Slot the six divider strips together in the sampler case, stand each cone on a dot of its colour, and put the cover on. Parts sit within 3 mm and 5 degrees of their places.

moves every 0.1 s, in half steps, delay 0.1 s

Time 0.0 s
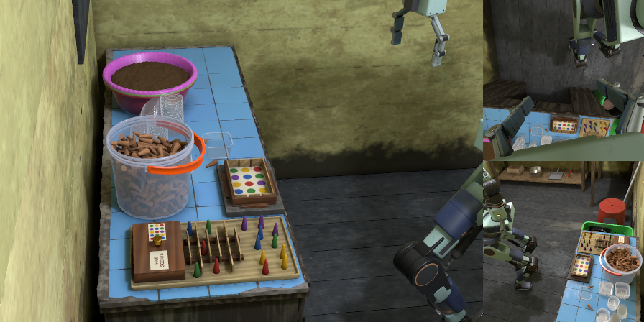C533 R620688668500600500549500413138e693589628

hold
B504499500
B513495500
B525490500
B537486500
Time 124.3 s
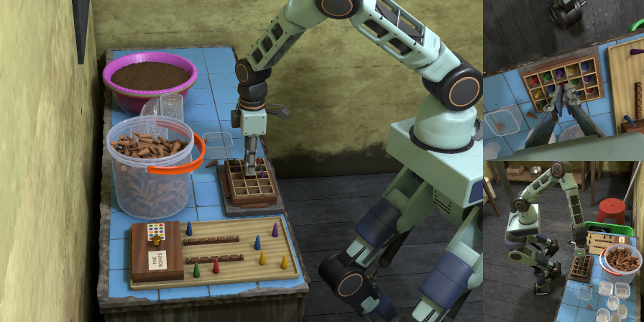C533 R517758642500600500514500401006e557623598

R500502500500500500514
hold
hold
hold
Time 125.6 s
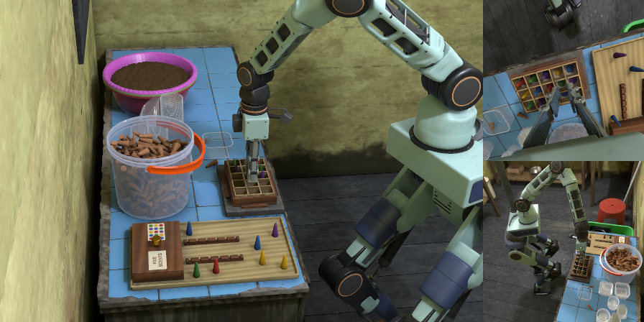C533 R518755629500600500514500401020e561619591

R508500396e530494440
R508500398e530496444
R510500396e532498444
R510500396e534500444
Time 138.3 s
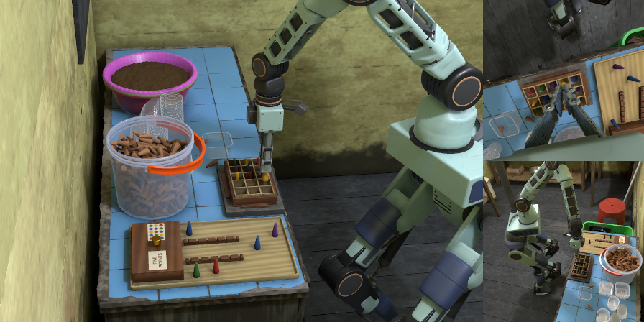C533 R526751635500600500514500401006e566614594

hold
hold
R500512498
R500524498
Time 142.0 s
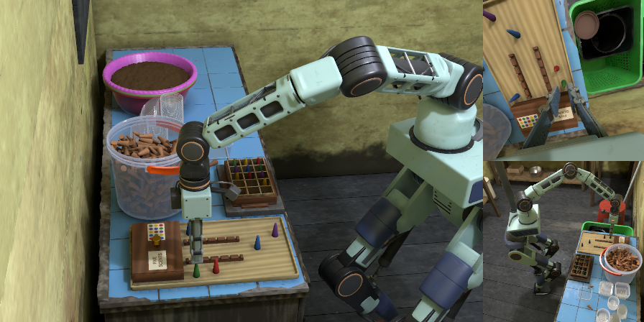C533 R485757556500600501514501401020e562645556

hold
hold
hold
R500508502
R500518504
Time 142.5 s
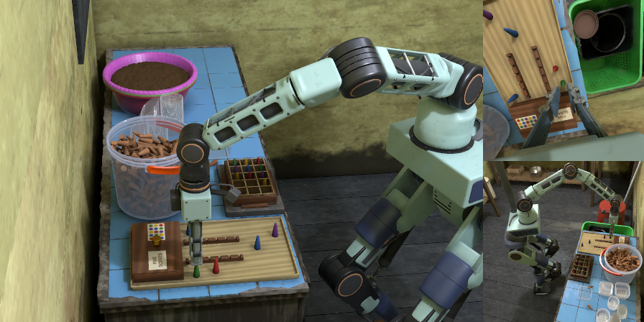C533 R485758555500600500514500401020e562646556

R500522504
R500520502
R500516500
R500510500
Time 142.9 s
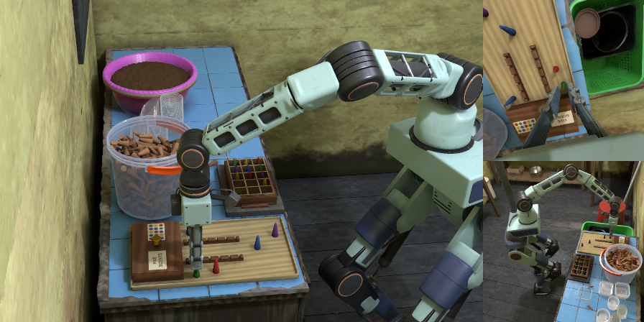C533 R485762556500600500514500401020e561648556

R500504500
hold
R500500500500500500487
hold
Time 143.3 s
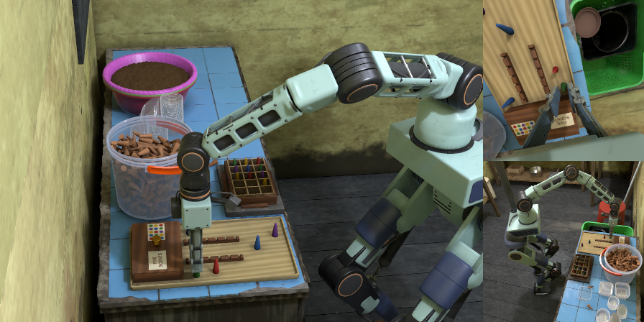C533 R485764556500600500514500401020e561649556

hold
hold
R500496500
R500478500
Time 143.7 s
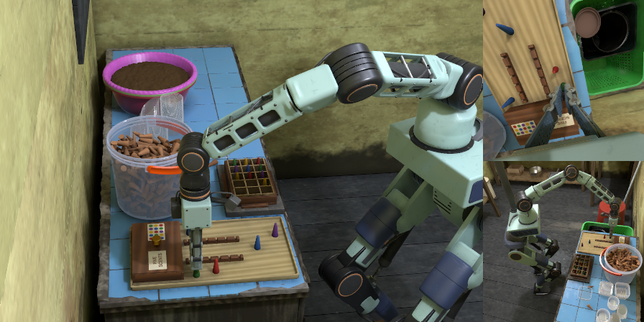C533 R485764556500600500514500401007e561649556

R502456504500500500497
R508440520
R518438544
R528460570e518446518
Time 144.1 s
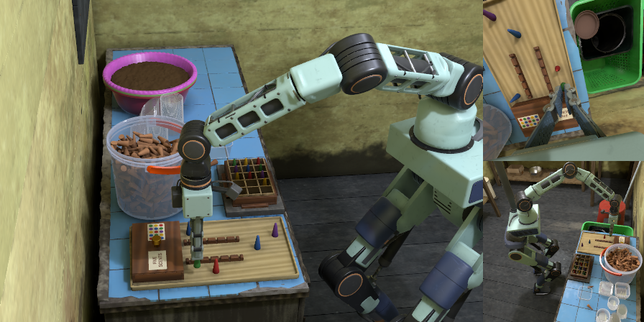C533 R486755558500600500514500401007e563643557

R536484588e512454524
R540498596e506460530
R542500598e502464534
R542500596e500466536
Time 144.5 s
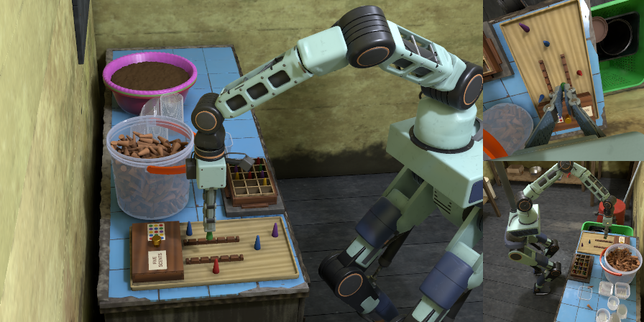C533 R493750576500600500514500401006e566631563

R540500596e498468540
R540500596e498472542
R540500596e496476542
R542500596e494478544
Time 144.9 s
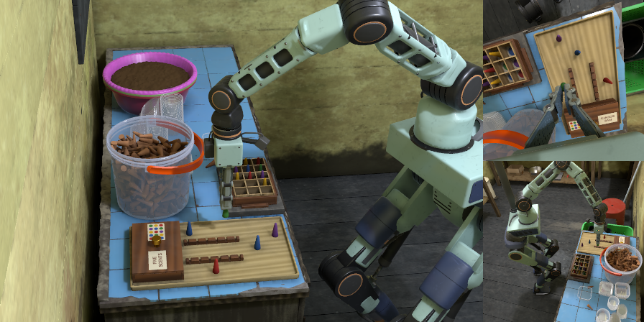C533 R502750597500600500514500401006e566624572

R540500596e494480548
R540500594e494484548
R538500588e494486546
R532500576e492490540
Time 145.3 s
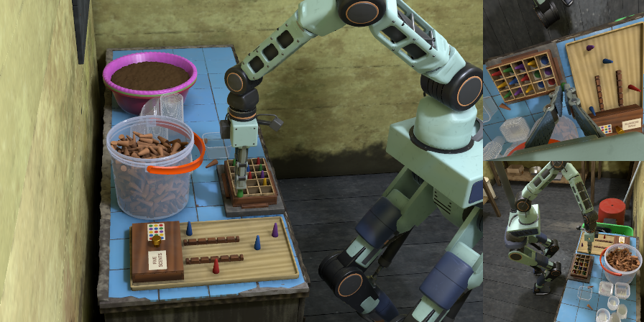C533 R511750618500600500514500401006e564619583

R526500562e494494534
R518502546e494498524
R512506530500500500500e494502516
R506508514
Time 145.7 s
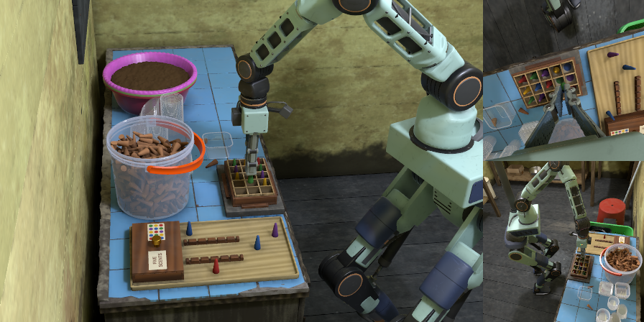C533 R517750632500600500514500401006e563617591

R502506504
hold
hold
hold
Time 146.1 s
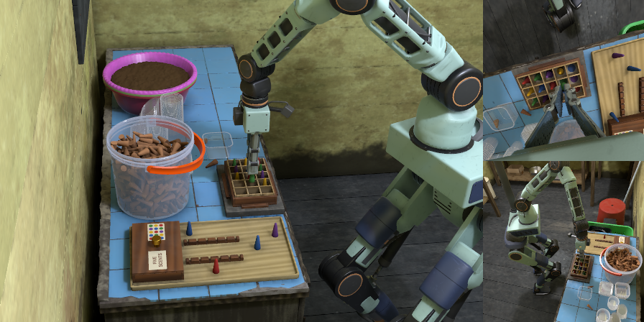C533 R518751633500600500514500401006e562618592

R500514500
R500526500
R500532500
R500528500
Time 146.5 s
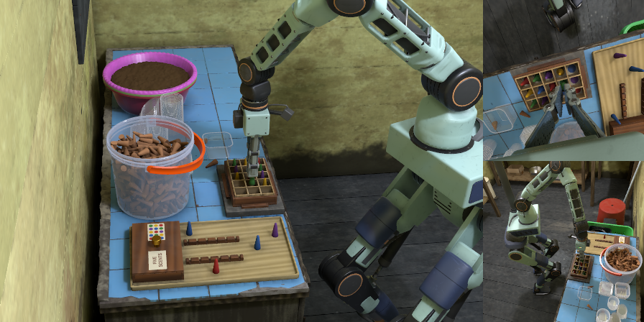C533 R518754633500600500514500401006e561619592

R502522500
R500516498
R500508500
R500504500500500500514
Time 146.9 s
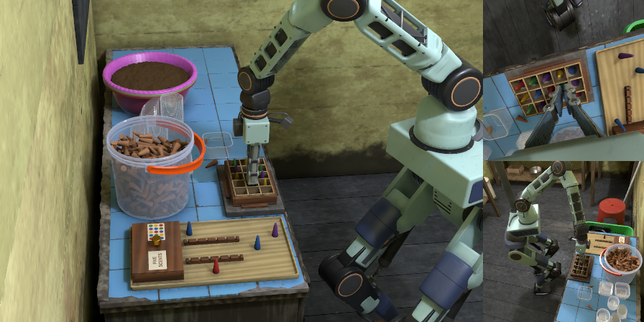C533 R518759633500600500514500401006e558622593

hold
hold
hold
hold
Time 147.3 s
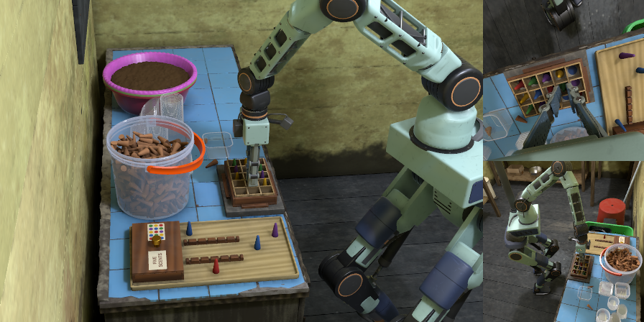C533 R518760633500600500514500401020e558622594

hold
R500486500
R496472496
R474474474
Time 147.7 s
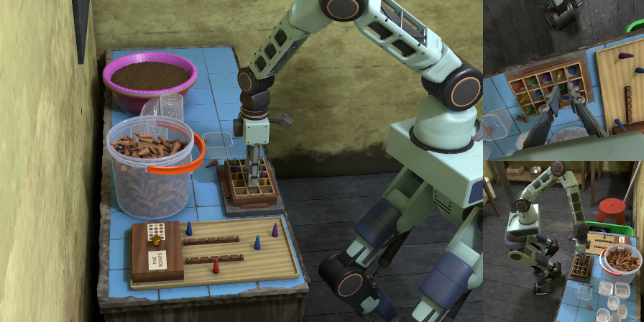C533 R518759633500600500514500401021e559622593

R448488448
R432498430
R426498424e488536448
R424500420
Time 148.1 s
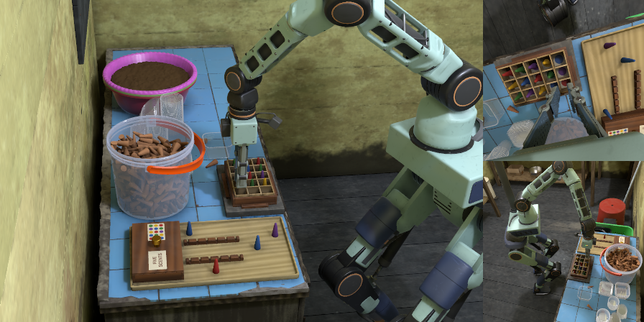C533 R508755624500600500514500401021e559623587

R424502420
R424502422
R428500426
R436502436
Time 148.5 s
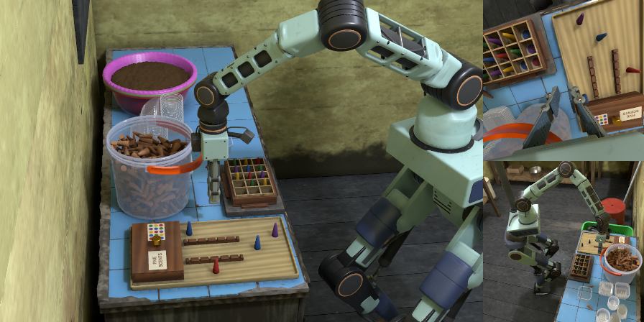C533 R492755606501600500514500401021e556633577

R448506446
R464512464
R478514478e492526490
R490512490
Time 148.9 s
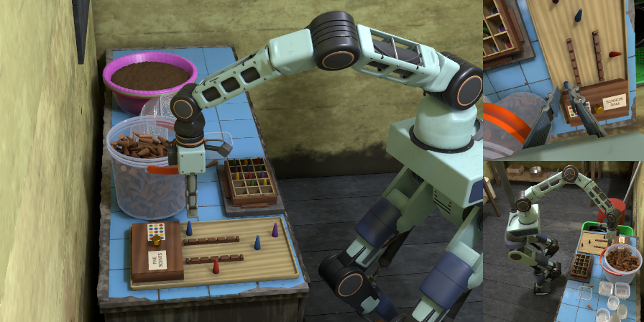C533 R480756595501600500514500401021e553641574

R498508496
R498504502
R500502502
hold
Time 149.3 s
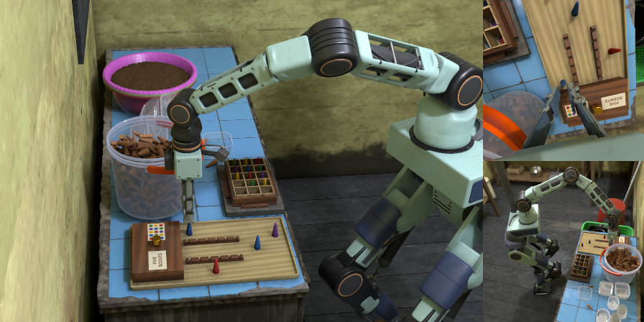C533 R479758593500600500514500401021e552644573

hold
hold
R500508500
R502516502
R502522502
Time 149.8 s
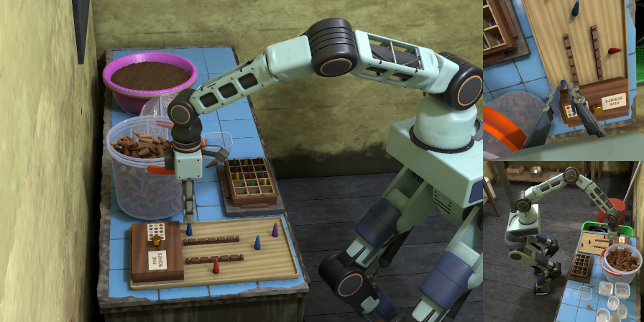C533 R479759593500600500514500401021e552644574

R500520502
R500516500
R500510500
hold
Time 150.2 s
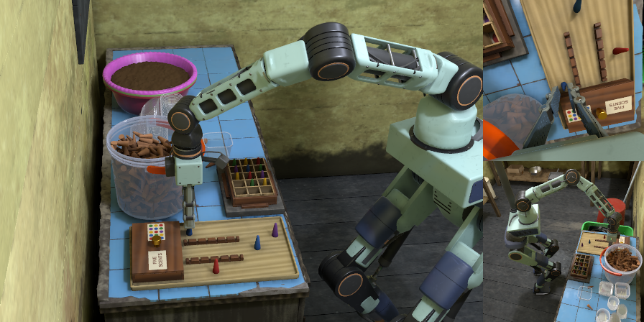C533 R479763594500600500514500401021e551646574

hold
R500500500500500500486
hold
hold
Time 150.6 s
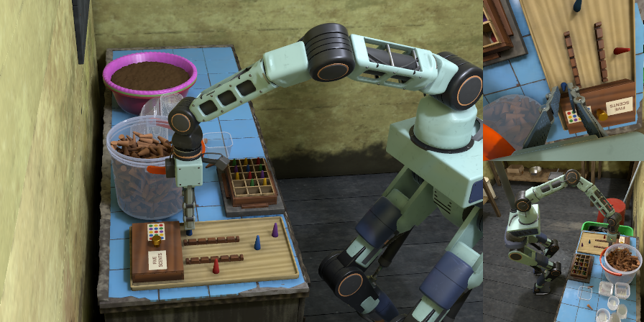C533 R479764594500600500514500401018e551646574

hold
R500496500
R500476500
R502454502
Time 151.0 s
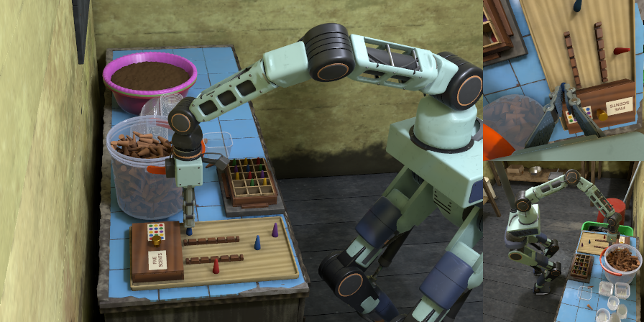C533 R479763594500600500514500401007e551646574

R512438516
R528438536
R546458558
R558484574e518456520
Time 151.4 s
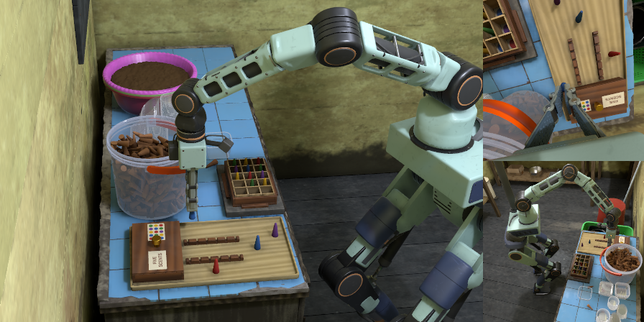C533 R482752597500600500514500401007e555637575

R564498582
R564498584
R562498580
R560500576
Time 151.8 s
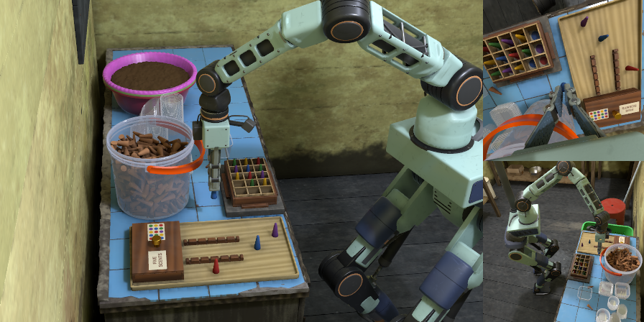C533 R496749615499600499514499401007e558627582

R552502564
R542502554
R530502538e500496512
R520504526e498500506
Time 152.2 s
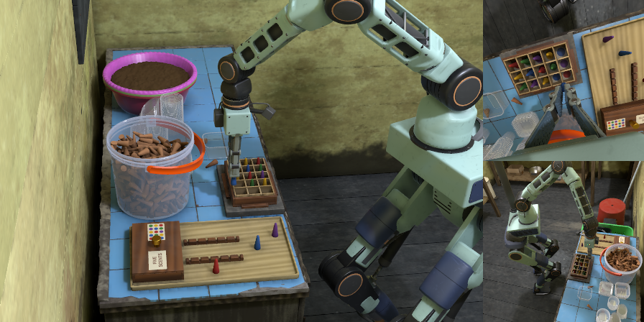C533 R507750629499600499514499401007e560621590

R510506512
R504506504
R500504500
hold
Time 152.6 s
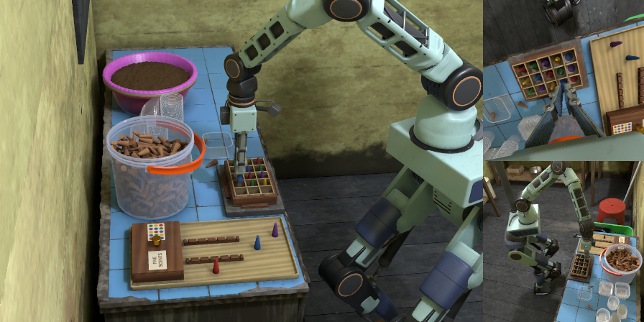C533 R510751632500600499514500401007e560621591

hold
hold
R500514500
R500528500
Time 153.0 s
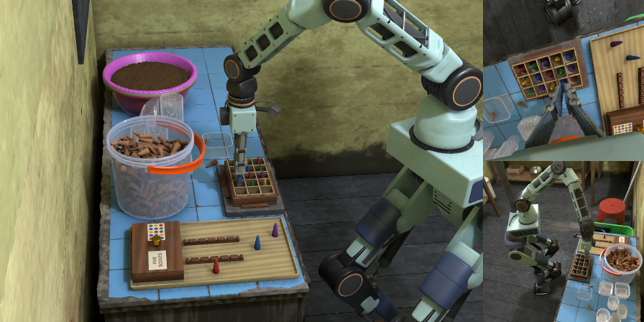C533 R510751632500600500514500401007e559621591

R500532500
R498528500
R500524500
R500518500
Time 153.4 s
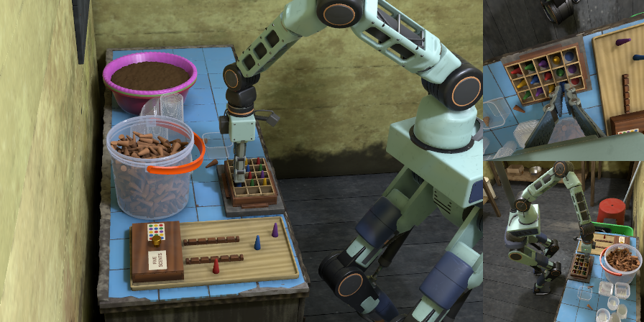C533 R510758633500600500514500401007e556625592

R500508500
R500502500500500500513
hold
hold
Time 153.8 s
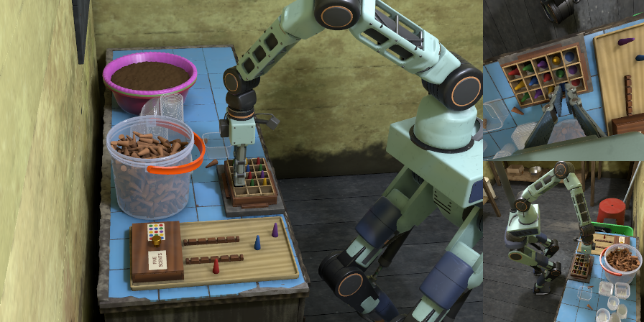C533 R510760632500600500514500401014e555626592

hold
hold
hold
R500486500
R500474494
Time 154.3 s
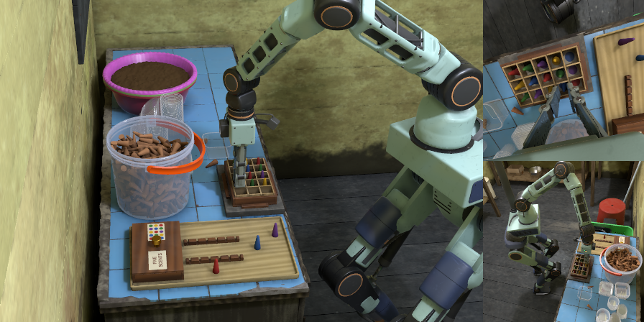C533 R510759632500600500514500401020e555626592

R506478466
R514490436
R518496412e532486444
R522498400e536488438
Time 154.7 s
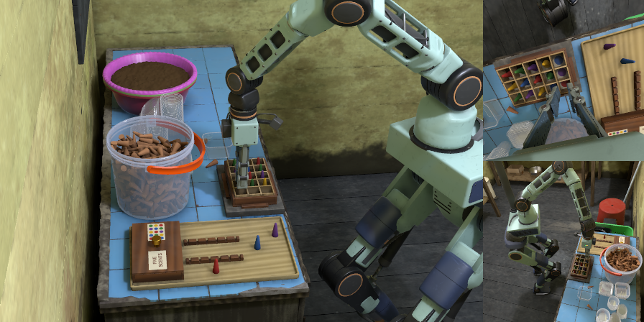C533 R511755623500600500514500401020e560622588

R522500396e536490440
R520500398
R520500402500500500500
R520500408
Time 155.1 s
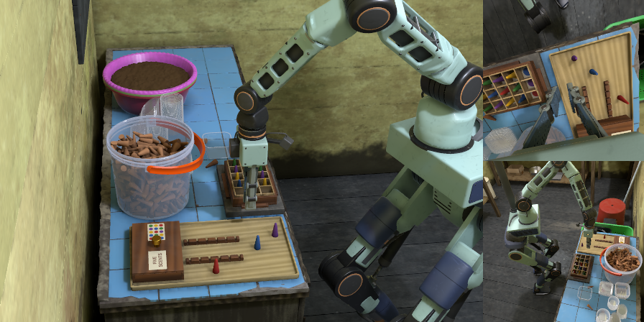C533 R516755600500600500514500401020e568620575

R518502420
R514506434
R508510454
R506512470
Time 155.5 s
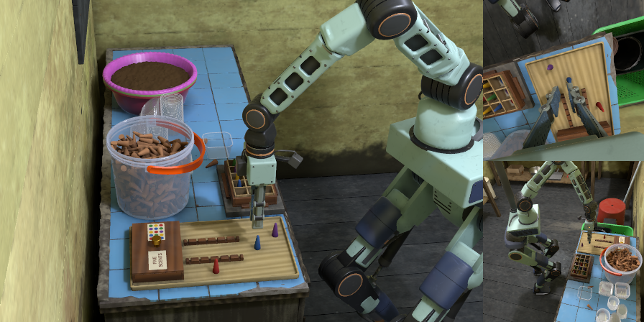C533 R519756584500600500514500401020e574619566

R504512486
R502508496
R500504500
hold
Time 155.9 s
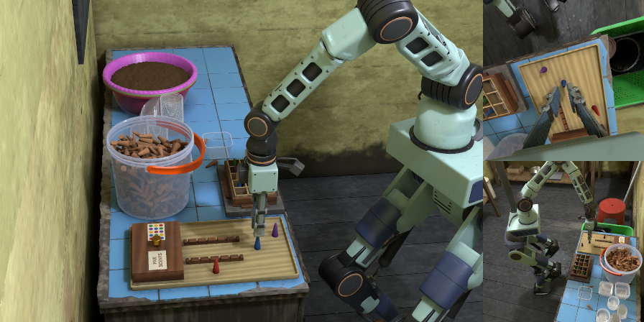C533 R520758581500600500514500401020e574621564

hold
R500508500e498508492
R500516500
R500520500
R500520500
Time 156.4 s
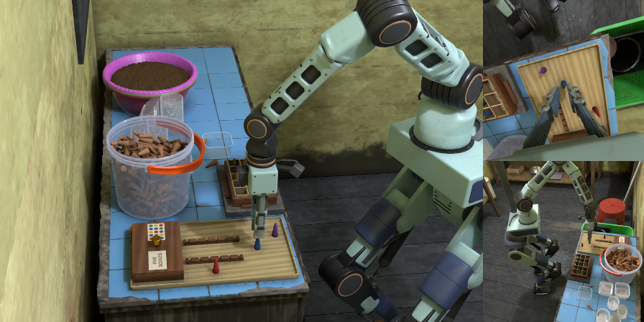C533 R520760581500600500514500401020e574622563

R500516500
R500510500
hold
hold
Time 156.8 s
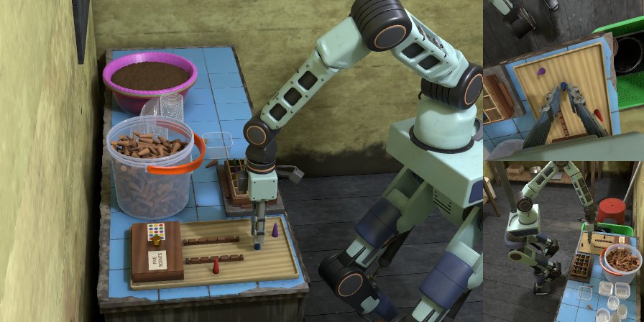C533 R520763581500600500514500401020e572624563

R500500500500500500487
hold
hold
hold
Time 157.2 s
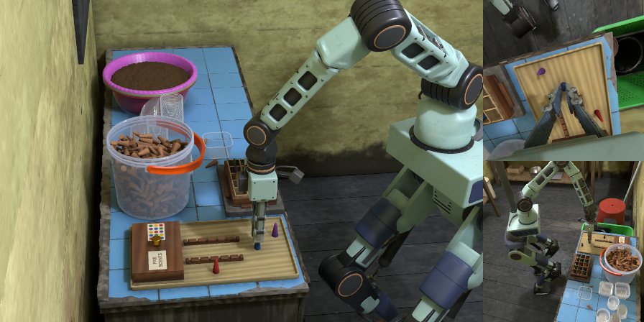C533 R520764581500600500514500401007e572624563

R500496500
R500476500500500500497
R500456502
R502442520
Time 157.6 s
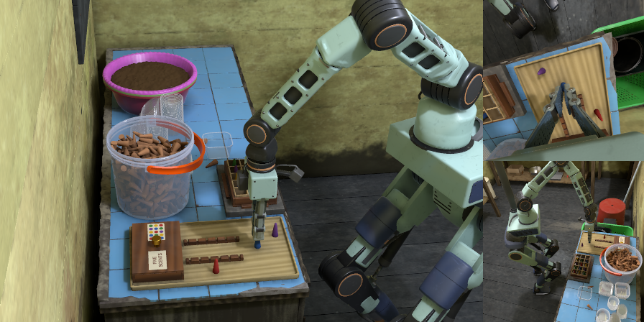C533 R520761581500600500514500401006e573623563

R506442542
R510460570
R514484590
R514498598e480490544
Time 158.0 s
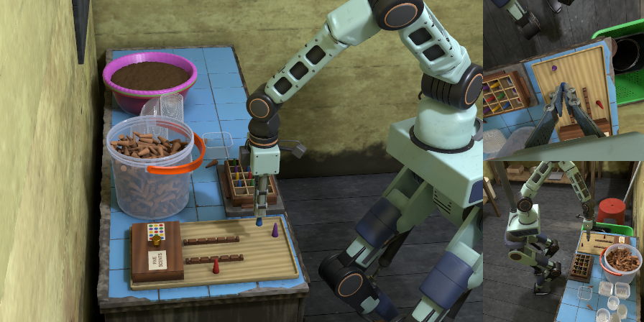C533 R521750590500600500514500401006e577615569

R516500596
R514500592
R512500588
R512502576
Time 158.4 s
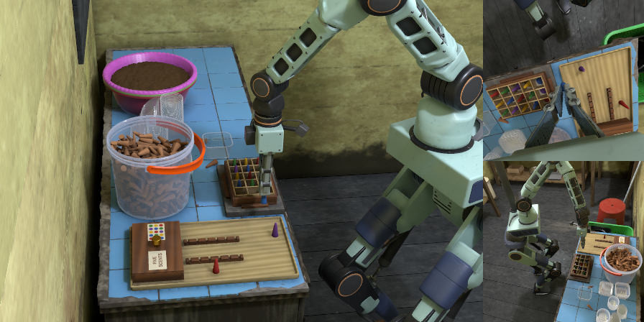C533 R525750611500600499514499401006e572613580

R510502560
R506502544
R504504528
R502506514
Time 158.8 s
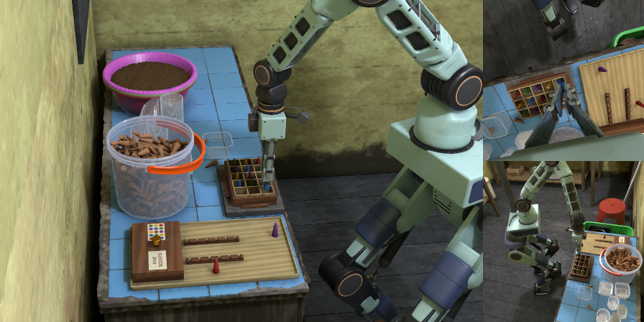C533 R527750625500600499514499401006e569612589

R500508504
hold
hold
hold
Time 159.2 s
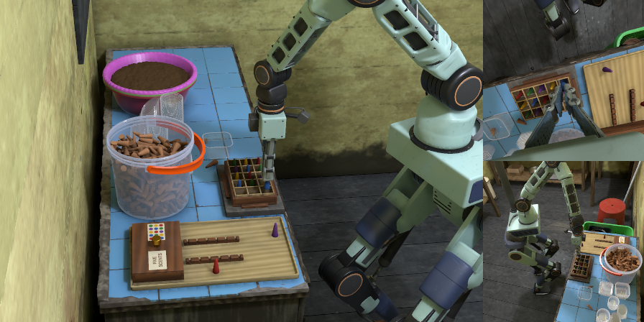C533 R527752626500600500514500401006e568613590

R500512500
R500524500
R500530500
R500528500
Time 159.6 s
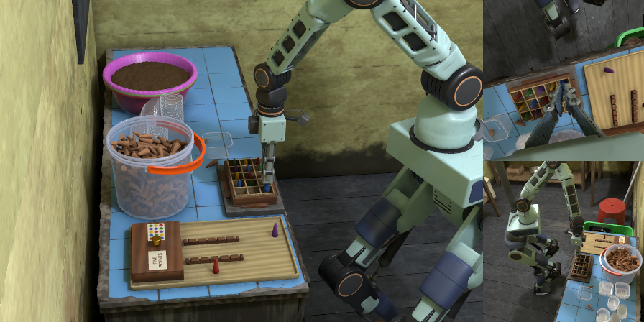C533 R527755626500600500514500401006e565615590

R500522500
R500514500
R500508500
R500502500500500500514
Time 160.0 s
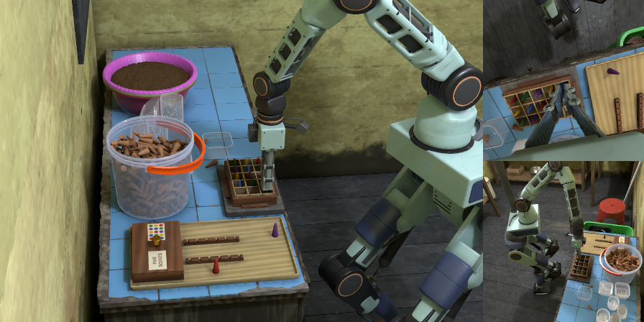C533 R527759626500600500514500401006e563617591

hold
hold
hold
hold
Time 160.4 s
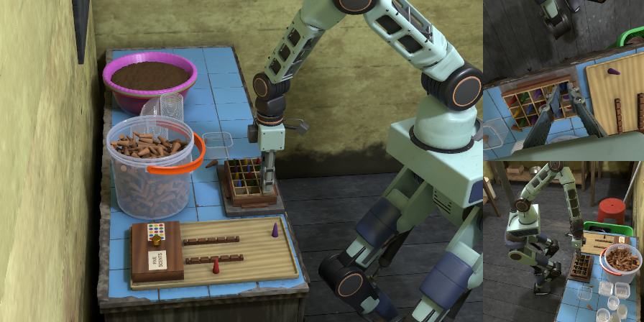C533 R527759626500600500514500401020e563617591

hold
R500488500e508496492
R500478496e516488486
R504480472e520486478
R508490446e524488466
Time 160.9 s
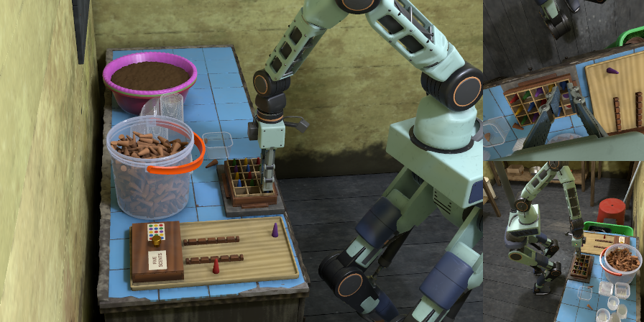C533 R527757626500600500514500401020e565616590

R510496424e528492456
R512498414e530494450
R510500416
R510502422
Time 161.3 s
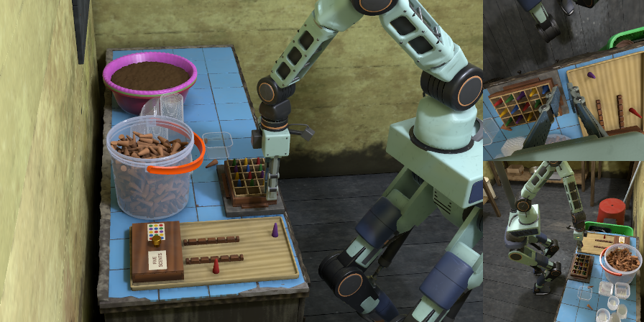C533 R529755611500600500514500401020e571614581

R508502434
R506504448
R504508464
R504512476
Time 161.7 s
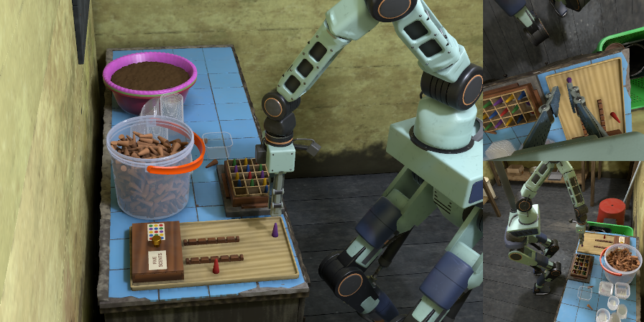C533 R531756596500600500514500401020e576614573

R502510488
R500506496
R500504500
hold
